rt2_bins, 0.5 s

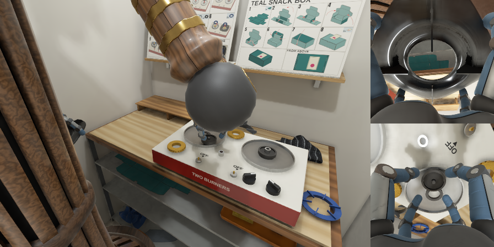R 324 -492 957, 0 0 -100, 47 88 0, 83, tips 0 -51 179, 52 0 179, 0 51 179, -52 0 179. L 219 165 945, 14 -10 -98, -17 98 -12, 195, tips 0 126 167, 127 0 167, 0 -127 167, -127 0 167. Base. Camera -374 -473 1362, 88 11 -47, 12 -99 -1

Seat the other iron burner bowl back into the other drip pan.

0 128 130 125 128 128 128 146 128 128 128 128 128 128 128 128 128 128 128 128 128 128 128 128 128 128 0 128 127 128 128 128 128 128 128 128 128 128 128 128 128 128
